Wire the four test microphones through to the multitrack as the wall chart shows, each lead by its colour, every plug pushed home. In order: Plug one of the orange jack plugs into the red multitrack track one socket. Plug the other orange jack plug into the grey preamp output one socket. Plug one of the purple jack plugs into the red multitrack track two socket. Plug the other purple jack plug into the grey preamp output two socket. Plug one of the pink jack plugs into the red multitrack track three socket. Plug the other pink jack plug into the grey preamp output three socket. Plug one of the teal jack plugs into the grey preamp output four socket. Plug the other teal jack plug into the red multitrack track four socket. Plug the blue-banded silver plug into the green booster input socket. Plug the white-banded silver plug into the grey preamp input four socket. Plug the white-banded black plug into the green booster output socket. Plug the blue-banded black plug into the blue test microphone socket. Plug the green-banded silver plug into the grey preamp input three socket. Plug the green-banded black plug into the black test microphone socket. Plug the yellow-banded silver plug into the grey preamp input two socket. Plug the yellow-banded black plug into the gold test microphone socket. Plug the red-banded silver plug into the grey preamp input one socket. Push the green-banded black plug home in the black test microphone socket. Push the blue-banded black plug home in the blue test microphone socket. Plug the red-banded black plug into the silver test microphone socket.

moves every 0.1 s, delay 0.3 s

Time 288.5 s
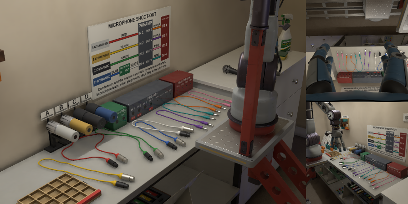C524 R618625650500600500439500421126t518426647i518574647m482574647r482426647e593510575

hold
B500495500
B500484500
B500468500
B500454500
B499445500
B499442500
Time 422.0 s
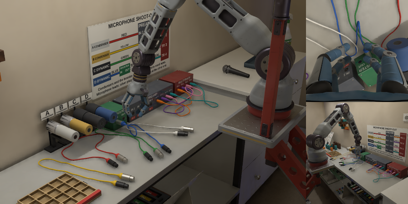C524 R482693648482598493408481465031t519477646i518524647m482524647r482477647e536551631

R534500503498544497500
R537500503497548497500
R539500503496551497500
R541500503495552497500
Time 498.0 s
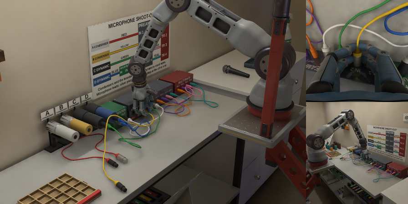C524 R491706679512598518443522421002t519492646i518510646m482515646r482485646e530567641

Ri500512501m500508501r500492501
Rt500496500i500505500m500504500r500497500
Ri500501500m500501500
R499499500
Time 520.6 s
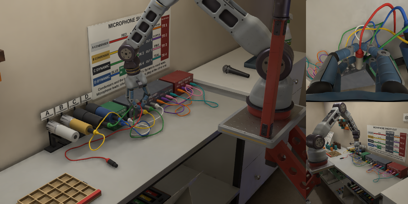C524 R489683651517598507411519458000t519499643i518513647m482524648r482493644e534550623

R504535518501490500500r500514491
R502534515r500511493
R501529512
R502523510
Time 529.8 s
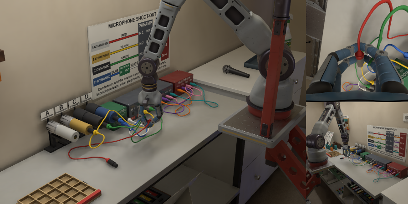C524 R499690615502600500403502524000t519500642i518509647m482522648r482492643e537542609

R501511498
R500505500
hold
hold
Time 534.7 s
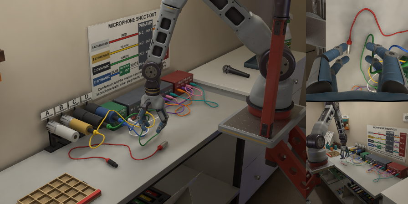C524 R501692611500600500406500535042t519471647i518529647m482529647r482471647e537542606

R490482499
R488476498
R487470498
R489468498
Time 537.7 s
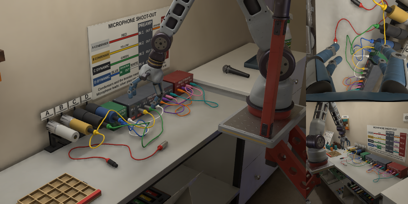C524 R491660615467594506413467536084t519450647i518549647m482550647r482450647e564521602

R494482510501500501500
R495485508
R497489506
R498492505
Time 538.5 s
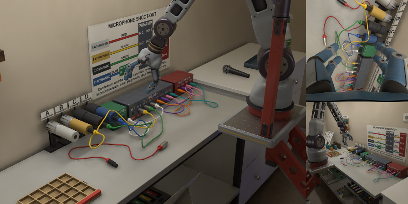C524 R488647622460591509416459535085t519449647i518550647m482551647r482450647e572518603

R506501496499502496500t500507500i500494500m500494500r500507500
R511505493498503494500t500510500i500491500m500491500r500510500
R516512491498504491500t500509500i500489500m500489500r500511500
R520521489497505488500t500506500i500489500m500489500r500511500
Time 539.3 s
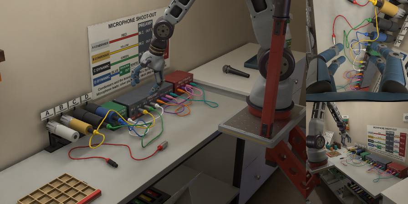C524 R494651618473596508413472541061t519461647i518538647m482539647r482462647e570518602

R518542489496505489500t500505500i500496500m500495500r500504500
R514542492497504493500t500505500
R509543495497503495500t500505499i500490498m500490498r500509498
R505542498t500501500i500499500m500499500r500501500
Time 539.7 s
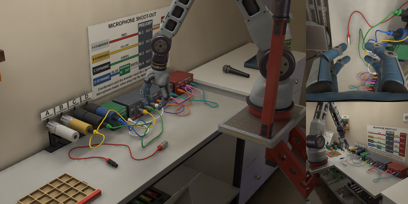C524 R504668613492600504413491549039t519471647i518526647m482526647r482475647e557525603

R501540500t500501500i500501500
R500533500
R500526500m500502500
R501516500
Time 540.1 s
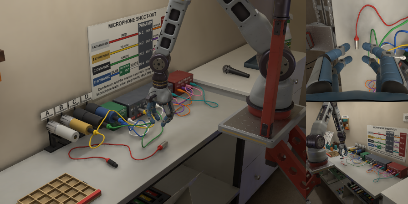C524 R508686610500600500415500553027t519477646i518520646m482520646r482480646e543536605

R500508500
R500503500
hold
hold
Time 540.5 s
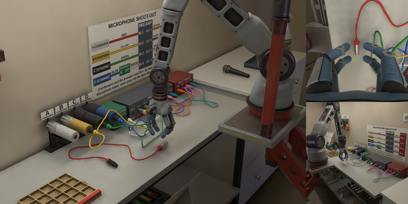C524 R508697610500600500415500553031t519477647i518523647m482523647r482477647e535544606

hold
R500507499t500502499i500497499m500497499r500503499
R500514499t500508498i500489497m500488497r500512497
R500523499t500502499i500497499m500497499r500503499
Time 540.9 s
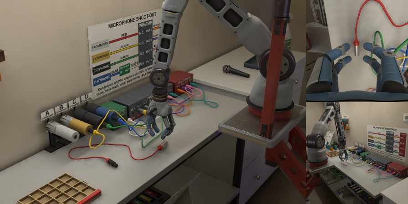C524 R508698610500600500415500553031t519477647i518523647m482523647r482477647e534545606

R500527499t500507498i500489497m500489497r500511497
R499527499t500497502i500505502m500505502r500494502
R500523499r500494502
R500515500i500507502m500507502
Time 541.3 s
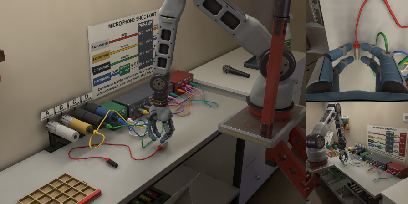C524 R508705610500600500415500553020t519481645i518517645m482517645r482484645e530549607

R500508500t500498500
hold
hold
hold
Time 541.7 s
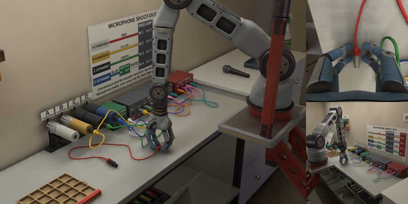C524 R508713610500600500415500553026t519479647i518521647m482521647r482479647e524558607

Rt500502500i500498500m500498500r500502500
Rt500505500i500495500m500495500r500505500
Rm500495500r500505500
Rt500505500i500495500m500495500r500505500
Rt500505500i500495500m500495500r500506500
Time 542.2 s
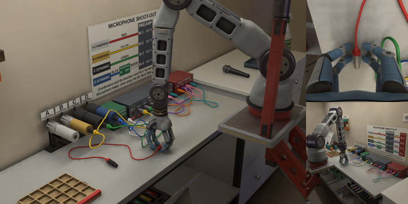C524 R508714610500600500415500553023t519481647i518520647m482519647r482480647e524558607

Rt500505500i500495500m500499500r500501500
Rt500505500i500495500m500500499r500500499
Rt500505500i500495500m500500499
Rt500505500i500495500
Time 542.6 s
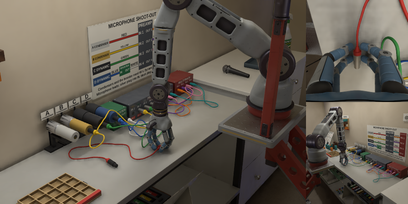C524 R508714610500600500415500553012t519486647i518514647m482517647r482483648e524558607

Rt500500499i500498499m500498499r500502499
Rt500509496i500486494m500485495r500515495
Rt500517491i500475486m500474488r500527488
Rt500523488i500468481m500467483r500533483
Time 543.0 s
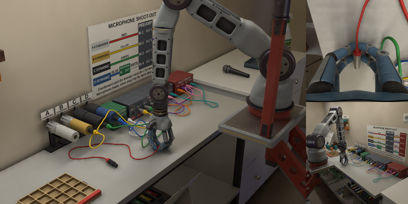C524 R508714610500600500415500553004t519491647i518511647m482517647r482482647e524558607

hold
hold
R500494500
R500485501
R502474503
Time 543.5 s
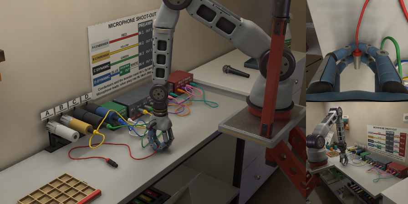C524 R508714610500600500415500553002t519492646i518509646m482515646r482485646e524558607

R504466506500499500500
R510461512500494499500
R514459520500488498500
R515463530499480497500
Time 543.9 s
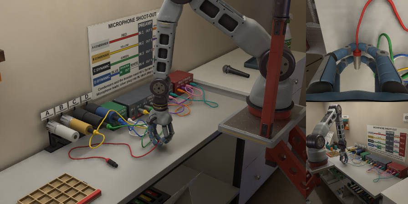C524 R509706610500600500415500553002t519492646i518509646m482515646r482485646e527553607

R511470539498472496500
R503481548498464494500
R495490554499458493500
R485498556501455493500
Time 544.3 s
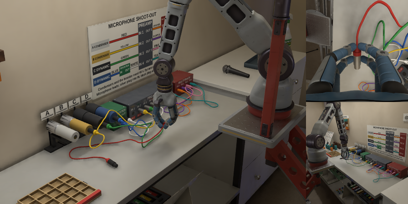C524 R515689623503600499404503528002t519492646i518509646m482515646r482485646e543538614

R478500555502455493500
R470502548503457493500
R466505541504460494500
R466512531504466496500
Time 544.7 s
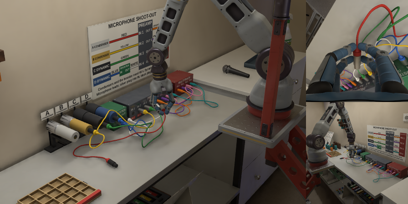C524 R511686643511599503404512475002t519492646i518509646m482515646r482485646e544539623

R470519525503473497500
R476525517502483499500
R484529511502492500500
R490529506
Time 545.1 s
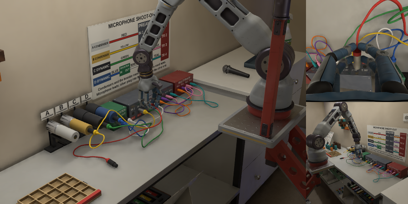C524 R497690660515598515434521428002t519492646i518509646m482515646r482485646e536551629

R494528504
R496521502
R497514502
R498507501
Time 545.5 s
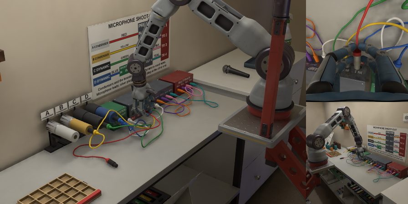C524 R492701664514598517440522424002t519492646i518509646m482515646r482485646e530559631

hold
hold
hold
R498499501499499500500
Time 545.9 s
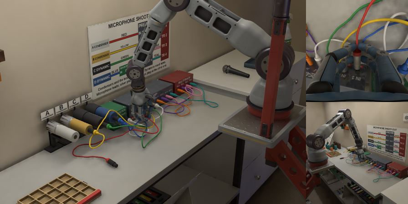C524 R491706664514598518439522424002t519492646i518509646m482515646r482485646e527564633

R496499503499498499500
R494500505499498498500
R493500506
R493500507499500499500
R492500507
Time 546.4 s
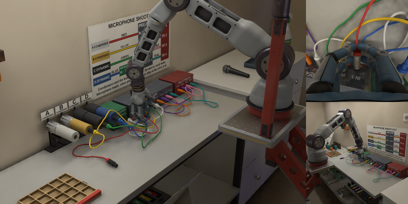C524 R490706665514598517441522423002t519492646i518509646m482515646r482485646e527565633

R493500506
R495500504
R497500502
hold
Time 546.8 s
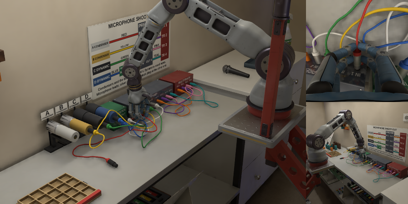C524 R487706667515598516441522422002t519492646i518509646m482515646r482485646e526567634

hold
R497500502
R495500504
R492500506
R491499507
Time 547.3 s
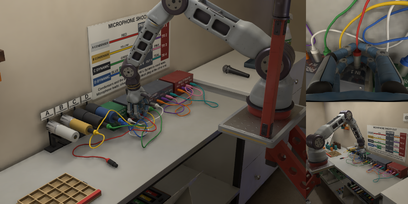C524 R486706668516598516441522422002t519492646i518509646m482515646r482485646e526568635

R490499508
R490499507
R492499506
hold
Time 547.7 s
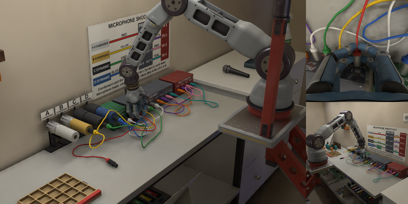C524 R484706670516597516442522422002t519492646i518509646m482515646r482485646e526570636

hold
R494499504
R497499502
R499499500
R501500499
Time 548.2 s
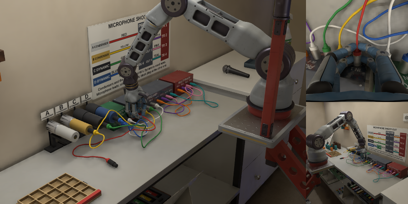C524 R484706670517597515442522422002t519492646i518510646m482515646r482485646e525570636

hold
hold
Rt500521488i500469481m500469483
Rt500513492i500479488m500477489r500523489
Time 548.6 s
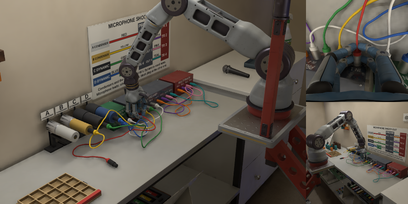C524 R484706670515598516441522422002t519492646i518509646m482515646r482485646e526569635

Rt500497498i500498497m500494497r500506497
Rt500487500i500512500m500506500r500494500
Rt500485502i500515501m500508501r500492501
Rt500488502i500514502m500509501r500492501
Rt500496501i500506501m500505501r500496501
Rm500501500r500499500
R500499500
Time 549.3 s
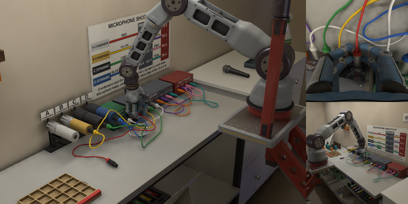C524 R484706670515598516441522422026t519479647i518520646m482521646r482479646e526569635

R500493500i500499500
R501485499
R501474499
R501465498
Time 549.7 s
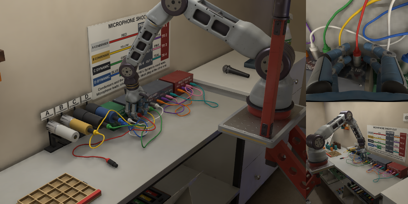C524 R484705670515598516441522422031t519477647i518523647m482524647r482477647e526568635

R500459495
R498456491498500499500
R493457481496500498500
R488461471495500498500
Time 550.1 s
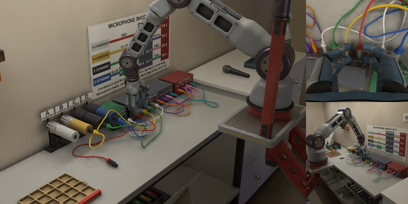C524 R485691668515598516441522422030t519477647i518523647m482523647r482477647e531559632

R483470460493501497500
R479479454491501497500
R475490449490501496500
R474497446489502496500
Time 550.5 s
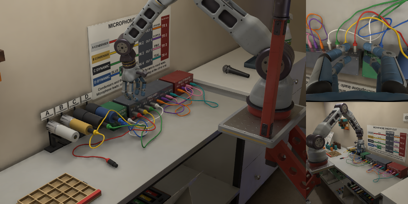C524 R482676659517598511442519421030t519477647i518523647m482523647r482477647e534551627

R472501445489502496500
R473501446489502497500
R475502449490502497500
R478503454491502497500
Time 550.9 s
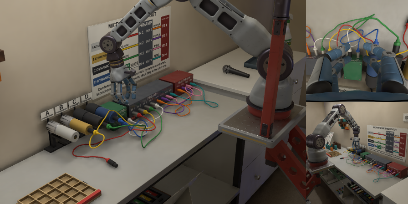C524 R472672637522597496441511420030t519477647i518523647m482523647r482477647e530553619

R482507462492502497500
R486511471494502498500
R491516483496501499500
R496518492
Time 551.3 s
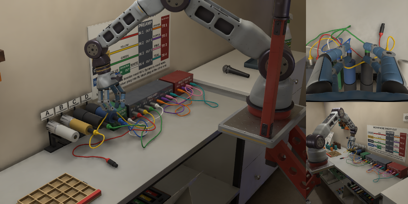C524 R462673616527595483439503420030t519477647i518523647m482523647r482477647e523561612

R499520498
R500520499
R500519500
R500516500
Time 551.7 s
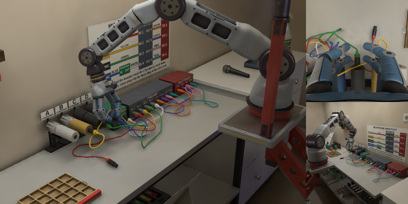C524 R459679609528594479439500421030t519477647i518523647m482523647r482477647e519568610

R500512500
R500509500
hold
R500501500
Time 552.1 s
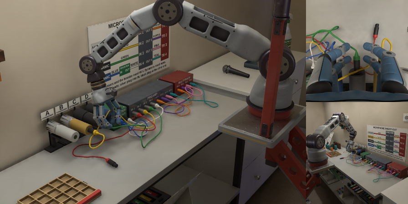C524 R459687609528594478439500421030t519477647i518523647m482523647r482477647e516572610

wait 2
R500500502t500504500i500496500m500496500r500504500
R499501503t500506500i500495500m500495500r500505500
Rt500506500i500494500m500495500r500505500
Rt500506500i500494500m500495500r500505500
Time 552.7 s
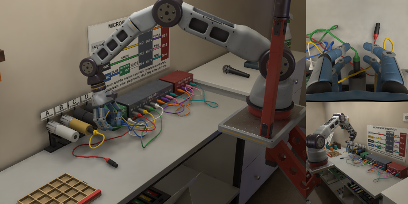C524 R459688609528594479439500421030t519477647i518523647m482523647r482477647e516574610

Rt500506500i500494500m500495500r500505500
Rt500506500i500494500m500495500r500505500
Rt500506500i500494500m500499500r500501500
Rt500506500i500494500
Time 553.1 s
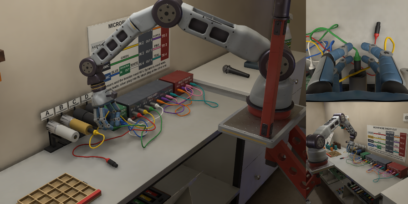C524 R458689610528594479439500421017t519484647i518517647m482518647r482482647e516574611

Rt500506499i500494499m500500499
Rt500502499i500497499m500498499r500502499
Rt500505497i500492496m500489496r500511496
Rt500512493i500482490m500479491r500521491
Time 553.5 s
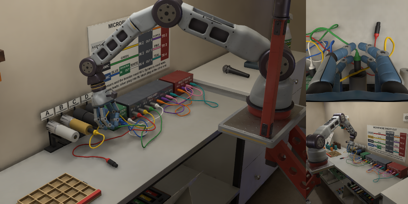C524 R458689610528594479439500421000t519493647i518509647m482517647r482483647e516574611

Rt500514493i500480489m500477490r500523490
Rt500506497i500490495m500487495r500513495
Rt500500499i500498499m500495498r500505498
Ri500499499
Rt500501499
R499499501m500494498
R497499502
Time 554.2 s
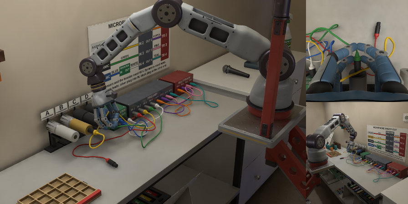C524 R458689610528594479439500421000t519494645i518507646m482516646r482485647e516574611

R495500504
R494500505
R495500504i500497499
R496499503
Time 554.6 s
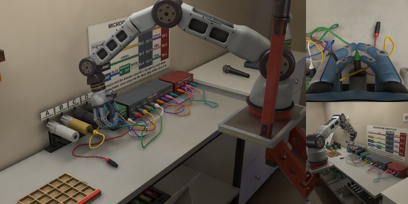C524 R458689610528594478439500421000t519494645i518507645m482516646r482484647e516575611

R497499502
hold
hold
hold
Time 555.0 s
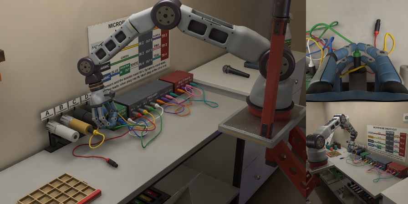C524 R456689612528593478439500421000t519494645i518507645m482516646r482484647e515576611

Rt500503500i500497499
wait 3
Rt500499500i500499500m500496499r500504499
Rt500492500i500506500m500500499r500500499
Rt500487500i500511501m500504500r500497500
Rt500488500i500512501r500496500
hold
